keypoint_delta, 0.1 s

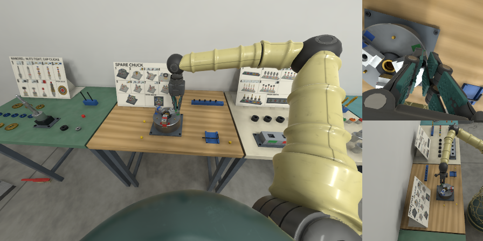R -22 437 563, 0 100 0, 99 0 -10, 11. Base. Head -15 45. Camera 1426, 0 71 71, 100 0 0

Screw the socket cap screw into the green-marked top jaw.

R498500500504501487501500514 B500500500 E501500
